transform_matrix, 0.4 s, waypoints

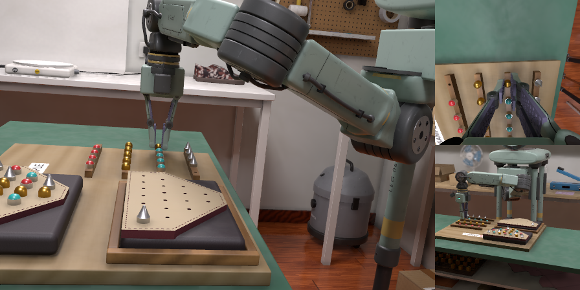R 631 -175 51, 0 0 -100, -100 4 0, 11. Camera 671 789 258, -16 -96 -21, -99 15 9
matrix: -0.040 -0.999 -0.001 0.631 -0.999 0.040 -0.004 -0.175 0.004 0.000 -1.000 0.051; gripper: 0.011

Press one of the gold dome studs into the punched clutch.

matrix: -0.040 -0.999 -0.001 0.631 -0.999 0.040 -0.005 -0.170 0.005 0.000 -1.000 0.077; gripper: 0.000
